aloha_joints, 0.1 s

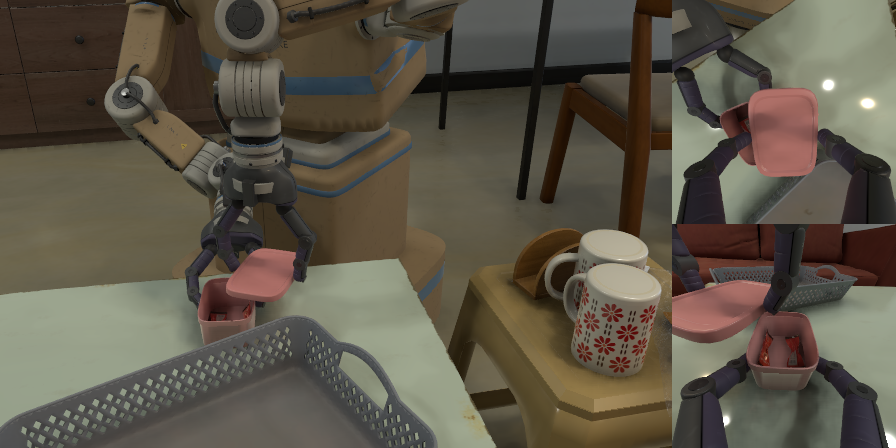R joints 68 -15 -105 65 25 -46 151, 498 210 25, 74 56 -38, 61 -80 0, 62, tips 0 -41 146, 0 37 147. L joints 129 31 -116 94 -73 15 78, 490 272 94, 0 0 -100, -28 96 0, 75, tips 0 47 146, 0 -45 146. Torso joints 76. Camera 1037 739 519, -75 -49 -45, -54 84 -1
[2.250, 0.534, -2.025, 1.633, -1.281, 0.268, 1.355, 0.60, 0.000, 0.047, 0.146, 0.000, -0.045, 0.146, 1.180, -0.267, -1.830, 1.138, 0.441, -0.808, 2.638, 0.49, 0.000, -0.041, 0.146, 0.000, 0.037, 0.147, 0.076]

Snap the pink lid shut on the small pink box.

[2.227, 0.462, -2.052, 1.562, -1.235, 0.278, 1.524, 0.48, 0.000, 0.041, 0.146, 0.000, -0.035, 0.146, 1.166, -0.273, -1.837, 1.111, 0.441, -0.789, 2.647, 0.37, 0.000, -0.029, 0.144, 0.000, 0.019, 0.143, 0.081]
